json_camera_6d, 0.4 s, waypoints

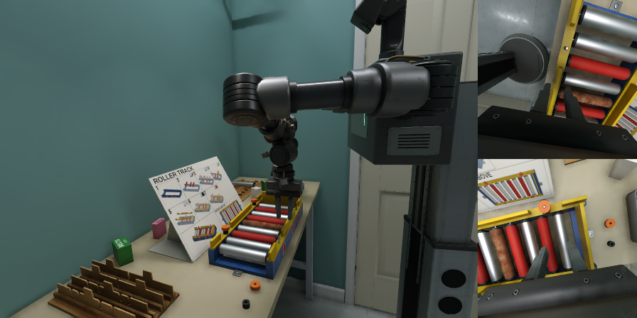R 156 133 1027, -19 94 27, 40 -18 90, 37. L 153 187 800, 5 98 19, -91 -3 41, 27. Base. Camera 452, -5 -98 -18
{"right": {"position": [0.156, 0.133, 1.027], "rotation": [-0.895, -0.280, 0.347, 0.404, -0.181, 0.897], "gripper": 0.037}, "left": {"position": [0.153, 0.187, 0.800], "rotation": [-0.403, 0.189, -0.895, -0.914, -0.032, 0.405], "gripper": 0.027}, "base": [0.000, 0.000, 0.000]}

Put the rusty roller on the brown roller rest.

{"right": {"position": [0.155, 0.133, 1.027], "rotation": [-0.895, -0.279, 0.347, 0.404, -0.181, 0.897], "gripper": 0.037}, "left": {"position": [0.154, 0.232, 0.808], "rotation": [-0.404, 0.189, -0.895, -0.914, -0.032, 0.405], "gripper": 0.024}, "base": [0.000, 0.000, 0.000]}
